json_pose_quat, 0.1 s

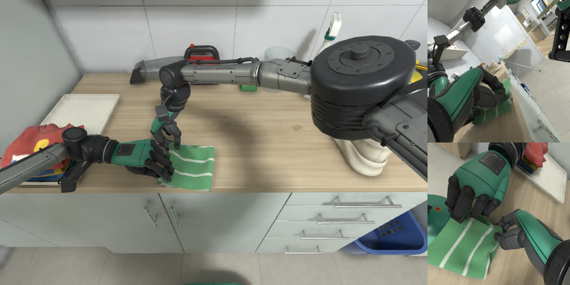R 488 108 913, -10 -36 -93, 12 92 -37, 0, tips 18 47 121, 24 59 125, 5 55 124, -10 43 56, -22 42 51. L 386 123 914, -3 -61 -79, 10 78 -61, 0, tips 15 -41 124, 24 -52 125, 6 -52 124, -10 -43 57, -22 -41 51. Base. Head 0 46. Camera 104 0 1372, 65 0 -76, 0 -100 0
{"right": {"position": [0.488, 0.108, 0.913], "rotation": [0.039, -0.068, -0.979, 0.186], "gripper": 0.000, "thumb": [0.018, 0.047, 0.121], "index": [0.024, 0.059, 0.125], "middle": [0.005, 0.055, 0.124], "ring": [-0.010, 0.043, 0.056], "little": [-0.022, 0.042, 0.051]}, "left": {"position": [0.386, 0.123, 0.914], "rotation": [0.004, 0.054, 0.944, -0.324], "gripper": 0.000, "thumb": [0.015, -0.041, 0.124], "index": [0.024, -0.052, 0.125], "middle": [0.006, -0.052, 0.124], "ring": [-0.010, -0.043, 0.057], "little": [-0.022, -0.041, 0.051]}, "base": [0.000, 0.000, 0.000], "head": [0.001, 0.801]}

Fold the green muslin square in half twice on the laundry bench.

{"right": {"position": [0.489, 0.109, 0.913], "rotation": [0.037, -0.068, -0.982, 0.171], "thumb": [0.015, 0.038, 0.124], "index": [0.023, 0.058, 0.125], "middle": [0.006, 0.058, 0.125], "ring": [-0.010, 0.042, 0.062], "little": [-0.021, 0.040, 0.056]}, "left": {"position": [0.385, 0.121, 0.916], "rotation": [0.004, 0.054, 0.946, -0.320], "gripper": 0.005, "thumb": [0.015, -0.034, 0.124], "index": [0.024, -0.059, 0.125], "middle": [0.006, -0.060, 0.125], "ring": [-0.010, -0.040, 0.064], "little": [-0.021, -0.039, 0.056]}}
